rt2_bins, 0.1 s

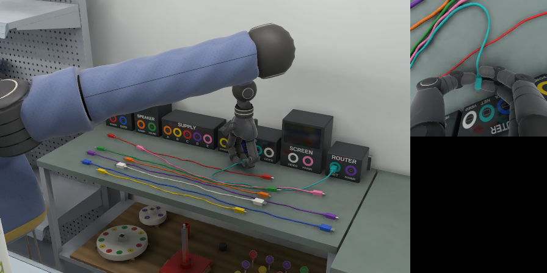R 822 -283 14, 0 0 -100, 35 94 1, 5, tips 0 -16 157, 15 9 160, -15 14 160. Base. Camera -396 -1181 824, 68 60 -42, 65 -76 -2

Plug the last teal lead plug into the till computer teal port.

0 128 128 133 128 128 128 255 128 128 128 128 128 128 128 128 128 128 128 128
